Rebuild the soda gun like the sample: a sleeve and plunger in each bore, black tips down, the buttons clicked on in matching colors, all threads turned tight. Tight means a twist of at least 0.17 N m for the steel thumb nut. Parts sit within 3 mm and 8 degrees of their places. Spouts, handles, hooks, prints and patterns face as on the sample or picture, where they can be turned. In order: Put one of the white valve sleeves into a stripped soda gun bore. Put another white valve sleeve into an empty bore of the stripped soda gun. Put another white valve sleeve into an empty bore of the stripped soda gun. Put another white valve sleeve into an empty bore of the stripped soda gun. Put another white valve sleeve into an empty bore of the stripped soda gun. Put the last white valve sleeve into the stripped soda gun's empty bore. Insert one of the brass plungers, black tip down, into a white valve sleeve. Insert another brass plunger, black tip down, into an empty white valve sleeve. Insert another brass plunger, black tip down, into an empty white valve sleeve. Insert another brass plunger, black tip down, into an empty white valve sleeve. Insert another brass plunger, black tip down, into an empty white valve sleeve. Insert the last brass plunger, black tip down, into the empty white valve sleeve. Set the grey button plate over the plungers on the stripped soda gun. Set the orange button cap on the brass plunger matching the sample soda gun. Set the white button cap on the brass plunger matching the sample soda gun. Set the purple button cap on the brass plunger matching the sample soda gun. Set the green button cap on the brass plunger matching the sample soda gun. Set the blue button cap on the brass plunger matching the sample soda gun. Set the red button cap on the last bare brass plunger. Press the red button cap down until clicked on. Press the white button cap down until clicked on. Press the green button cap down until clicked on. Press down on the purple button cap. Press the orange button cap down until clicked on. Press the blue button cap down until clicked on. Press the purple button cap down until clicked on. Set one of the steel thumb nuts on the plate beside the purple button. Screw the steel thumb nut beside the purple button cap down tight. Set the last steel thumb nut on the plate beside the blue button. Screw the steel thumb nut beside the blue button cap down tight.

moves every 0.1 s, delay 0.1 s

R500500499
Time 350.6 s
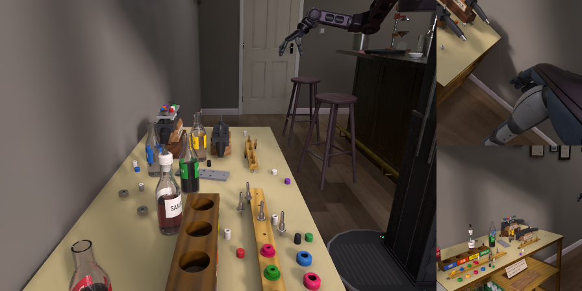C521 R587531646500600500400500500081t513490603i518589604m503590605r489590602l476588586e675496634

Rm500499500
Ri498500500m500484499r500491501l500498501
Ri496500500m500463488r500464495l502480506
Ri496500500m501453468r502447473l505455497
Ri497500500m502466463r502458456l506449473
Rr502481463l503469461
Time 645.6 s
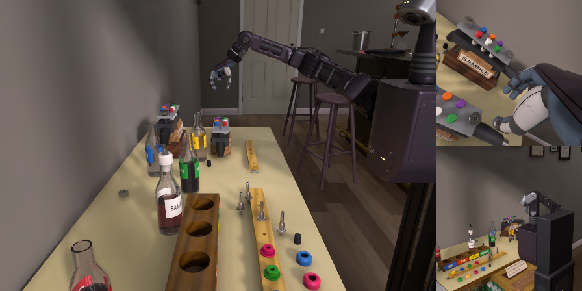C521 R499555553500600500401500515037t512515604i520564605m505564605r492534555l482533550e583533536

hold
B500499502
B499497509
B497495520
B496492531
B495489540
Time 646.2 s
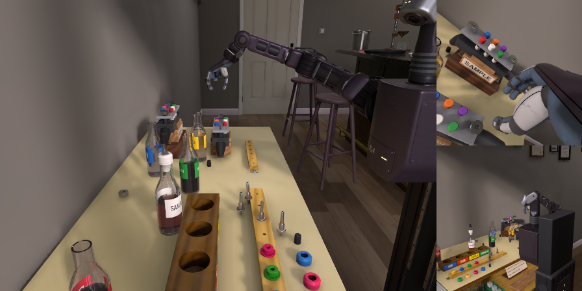C521 R493555548500600500400500510037t512515604i520564605m505564605r492534555l482533550e578533536

B495486548
B494484556
B493483563
B492481569
B492480573
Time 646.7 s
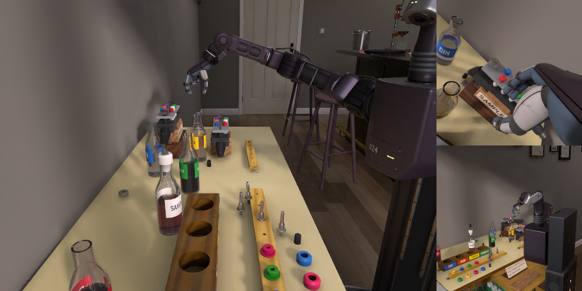C521 R473555525500600500401500488037t512515604i520564605m505564605r492534555l482533550e558533531

B492478578
B492478580
B491477581
B491478578
B492479575
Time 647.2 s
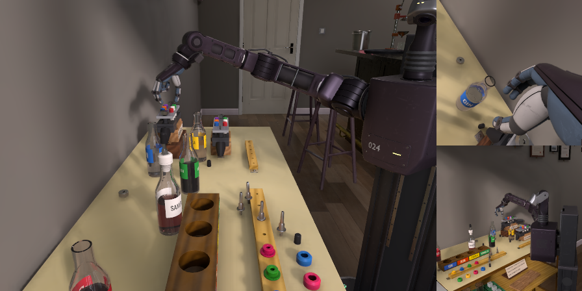C521 R454555487500600500409500459037t512515604i520564605m505564605r492534555l482533550e534533519

B493480572
B493481567
B493483561
B494485553
B495487546
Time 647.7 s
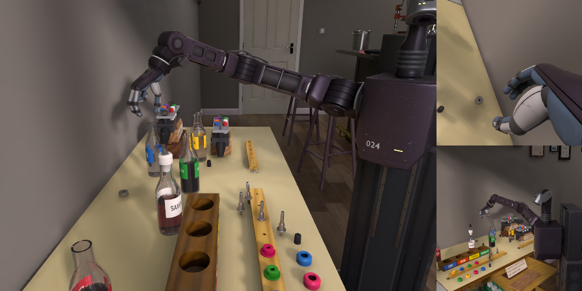C521 R447555453500600500422500438037t512515604i520564605m505564605r492534555l482533550e517533503

B496490537
B497493527
B498496517
hold
hold
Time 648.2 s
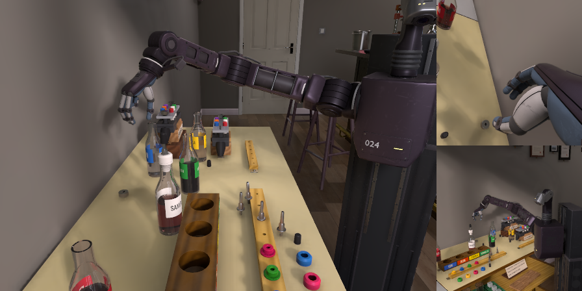C521 R447555439500600500428500431037t512515604i520564605m505564605r492534555l482533550e512533496

hold
hold
R496511501500502501500
R492523503499503501500
R487535504498505502500
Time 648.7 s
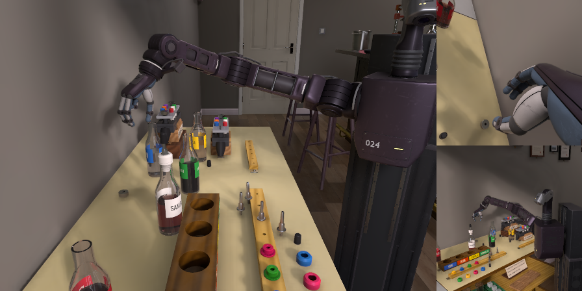C521 R445560440500600499426499433037t512515604i520564605m505564605r492534555l482533550e512535497

R483543505498507503500
R481547506498507503500
R481548506498507503500
R481548505498507503500
R482547505498507503500e496513492
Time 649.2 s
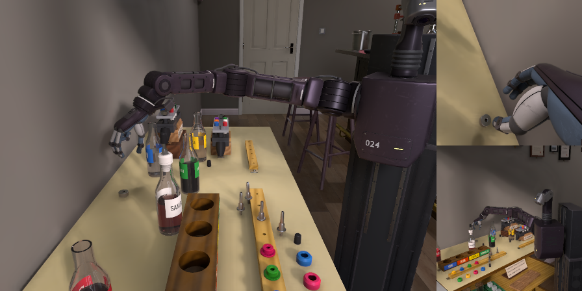C521 R435585443495600496418493443037t512515604i520564605m505564605r492534555l482533550e510544497

R484547505498507503500e495512489
R486546505498507504500
R491538503499506503500
R496527501
R500513500500501501500
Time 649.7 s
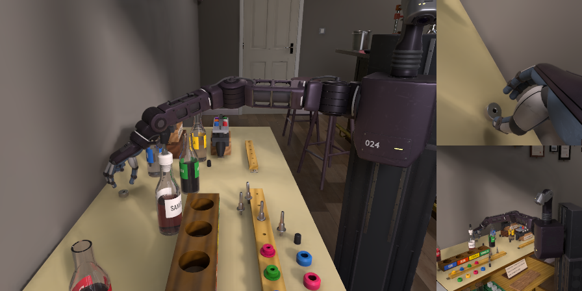C521 R428606445490599494413489451037t512515604i520564605m505564605r492534555l482533550e509550492

R501503500
hold
hold
R502505500
R502509500
R502509500
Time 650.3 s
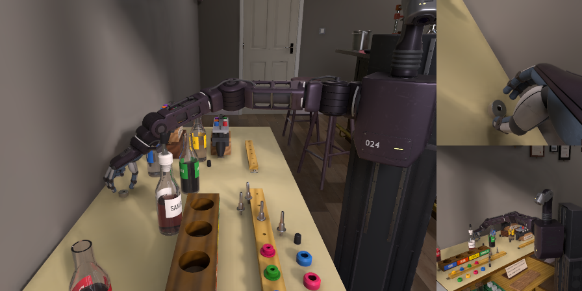C521 R428609445490599494413488452037t512515604i520564605m505564605r492534555l482533550e508552492

R502506500t500505500i500496500m500495500
R502503499
R501501499t500505500i500495500m500495500
Rt500504500i500496500m500495500
Rt500503500i500496500m500495500
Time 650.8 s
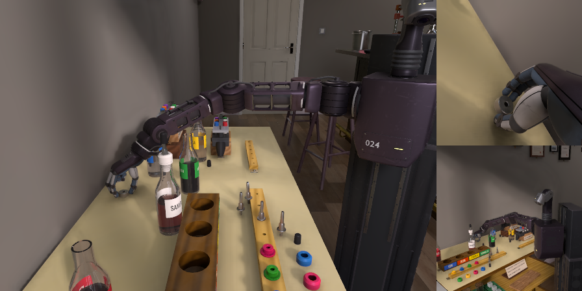C521 R428612445490599494413488452026t512520604i520559605m505559605r492534555l482533550e508553491

Rt500503500i500496500m500495500
Rt500499500i500495500m501500500
Rt501505499i500499500m500498499
Rt501514497i499496499m500494498r500500498l500501499
Rt502516496i499495498m500493497l501500498
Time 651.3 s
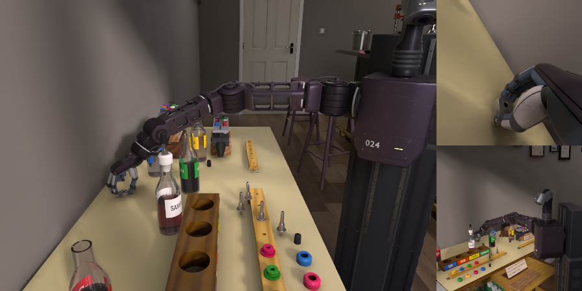C521 R428612445490599494413488452023t512521604i520556606m505556605r492534555l482533550e508553491

Ri499494498r500500497l501500498
Rt501515496i499492498m500491497l501500498
Rr500500498l500500498
Rt501516496r500500498l500500498
Rt501516495i499492498r500500498l500500498
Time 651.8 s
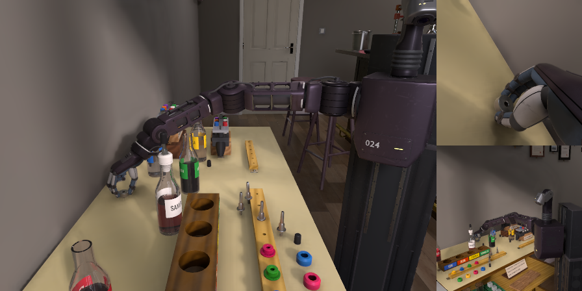C521 R428612445490599494413488452021t513522604i520556605m505555605r492533551l482533546e508553491

Rt501517495r500500498
Rr500500498l500501498
R502498500t501518495i499491498r500501498
R502493500m499491496
R502486500t502518494i499491497m499490496l500501499
R502478500t502519494r500501499
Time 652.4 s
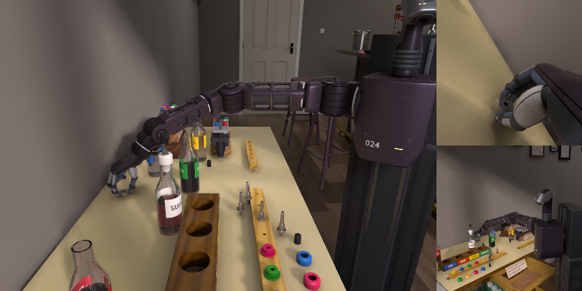C521 R428610445490599494413488452020t512523604i520556606m505555605r492534548l482534544e508551492

R502471500500498500500
R504462499500491500500
R508457498500484500500
R516458496500481500500t502521493i498490497m500490496r499501499
R524462494500481500500
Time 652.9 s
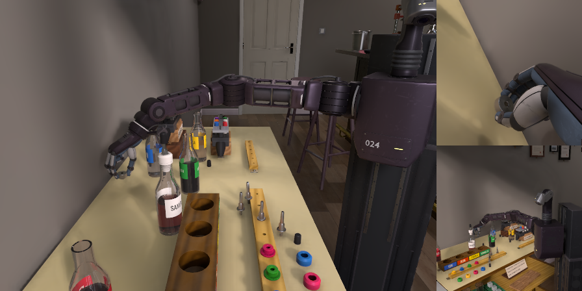C521 R430592445491599493422488439020t512523604i520555605m505555605r492535547l482535543e510547496

R533470491500481500500e508491519
R540478489500480500500
R544486488500480499500
R545490487500480499500
R544492487500481499500
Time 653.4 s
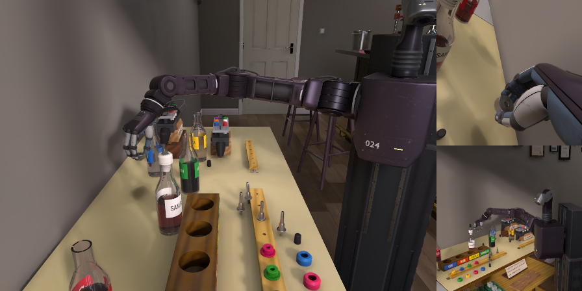C521 R449580439493599490449488415020t512523604i520556605m505555605r491536547l482535543e514545507

R545492487499481499500
R546493487500480499500
R545492486500480499500
R544492483500480499500
R542492481500481499500
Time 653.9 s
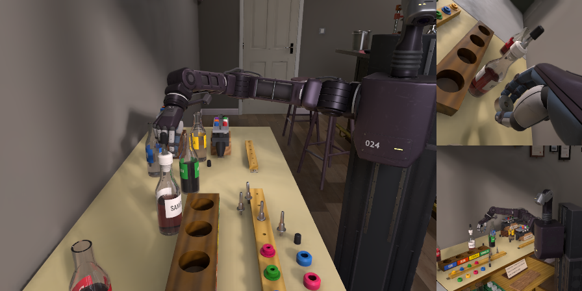C521 R472575432497599488482488402020t512523604i520556605m505555605r491536547l482535543e516547511

R541491478500481500500
R539490475500480500500
R537490472500480499500
R535490470500481499500e491487477
R533489469500481499500e491485474
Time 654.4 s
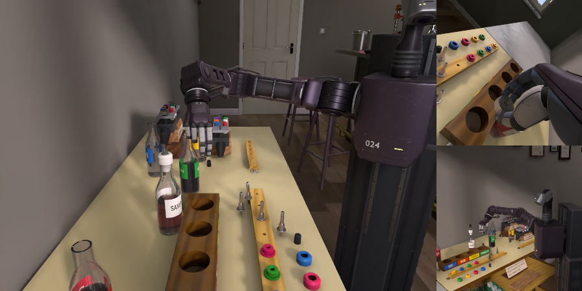C521 R493570420502599488518488402020t512523604i520556605m505555605r491536547l482535543e513543504

R533489468500480500500
R533492468500480500500
R531497469500482500500
R523505478500486499500
R513512488500491499500
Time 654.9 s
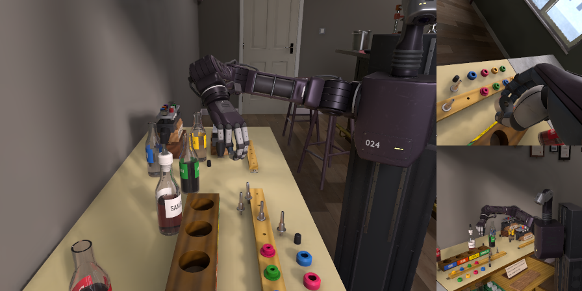C521 R509567403506599490551489414020t512523604i520556605m505555605r491536547l482535543e509538488

R505509496
hold
hold
hold
B500500499
B496498490
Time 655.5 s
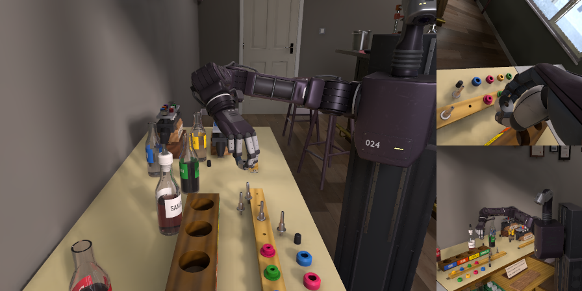C521 R511570402507599490555488417020t512523604i520556605m505555605r491536547l482535543e508539487

B489496475
B481493458
B475492445
B471491438
B471491437
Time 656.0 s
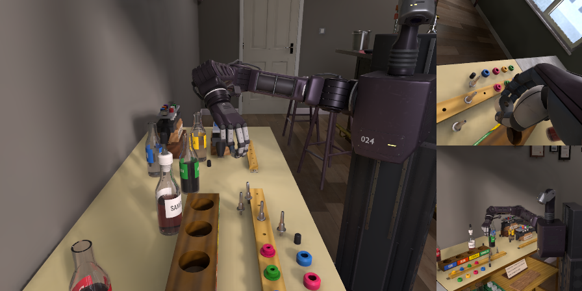C521 R507570427506599489543488410020t512523604i520556605m505555605r491536547l482535543e518539517

B474491442
B480493454
B486495468
B494497485
B499496489
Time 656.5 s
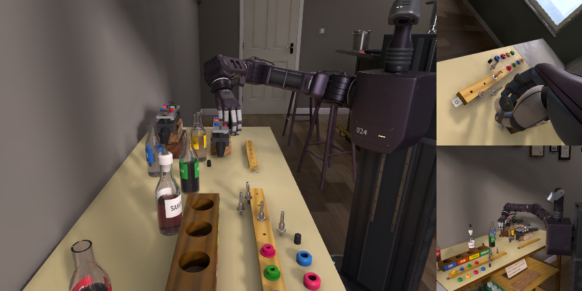C521 R508570460503599488526488404020t512523604i520556605m505555605r491536547l482535543e532539542

B500489478
B499480459
B497473445
B496471438
B497471438
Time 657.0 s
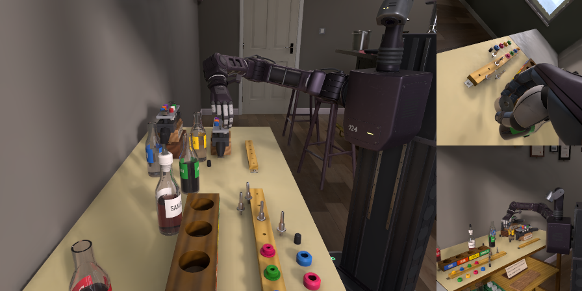C521 R501570486502599488513488402020t512523604i520556605m505555605r491536547l482535543e538539568

B498474445
B498479456
B498487473
hold
hold
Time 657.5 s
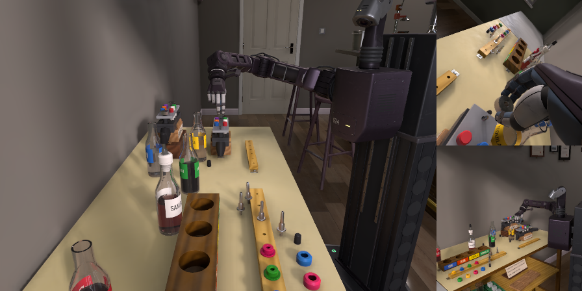C521 R499570518500599488497488401020t512523604i520556605m505555605r491536547l482535543e546539589

hold
hold
hold
hold
hold
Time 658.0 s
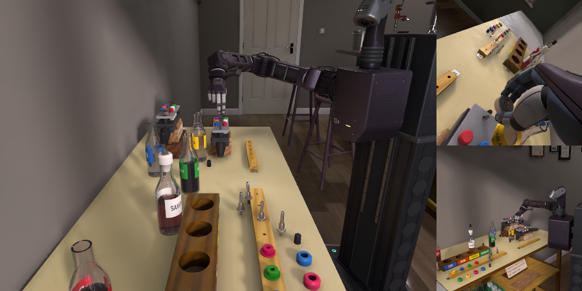C521 R499570517500599488497488401020t512523604i520556605m505555605r491536547l482535543e546539588

R499516497
R498530497500499500500
R499524498
R500508499
hold
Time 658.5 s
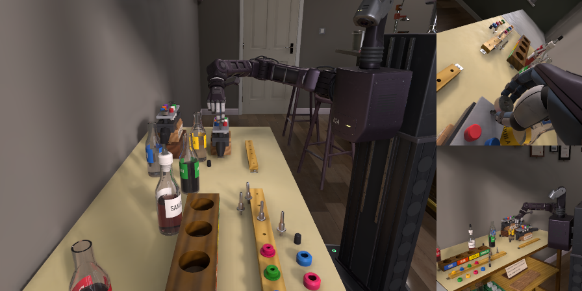C521 R498579516500599488498488401020t512523604i520556605m505555605r491536547l482535543e545542588

hold
hold
R501499499501500501500
R501501499503500501500
R500502499504500501500
